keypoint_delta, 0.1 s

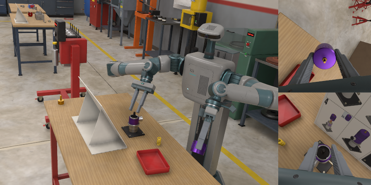R 34 706 1446, -29 80 -52, -87 0 49, 36. L 306 648 1020, -28 84 -47, -22 -53 -82, 57. Base. Camera 850, 3 38 92, 100 -8 0

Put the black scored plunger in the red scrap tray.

R500522500500500499500500499 L500500500502505508498494492 B500500500
